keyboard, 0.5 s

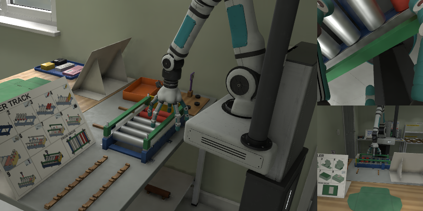R 83 647 1268, 0 100 1, 90 1 -43, 150, tips 0 -81 147, 80 -26 147, 50 68 147, -50 68 147, -81 -26 147. Base. Camera 756, 3 42 91, 100 -7 0

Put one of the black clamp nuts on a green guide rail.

> d16 r36 w72 q21 x32 thumb 0 7 -1 index -17 5 0 middle -10 -14 0 ring 10 -15 0 little 17 5 0
